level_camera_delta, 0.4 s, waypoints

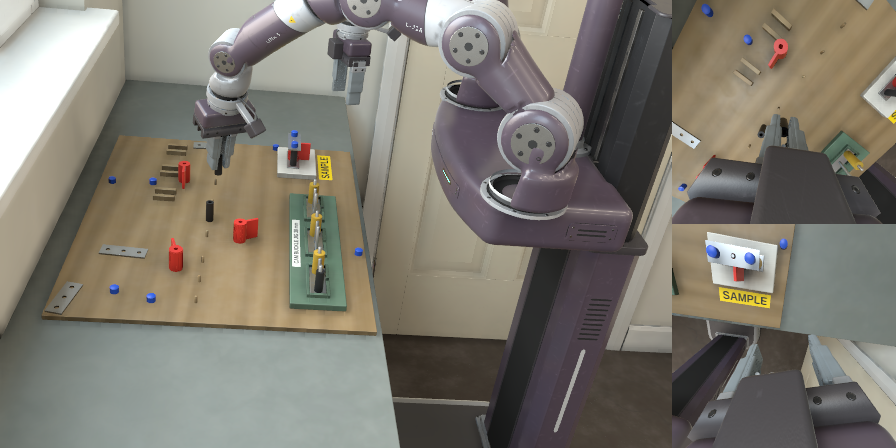R 86 614 1557, 0 100 -1, -38 1 92, 68. L -145 653 1266, -10 98 19, 86 -1 50, 12. Base. Camera 759, 5 52 85, 99 -11 0

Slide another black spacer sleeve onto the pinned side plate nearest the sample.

R500500500500500500500 L648474486499549499488 B500500500
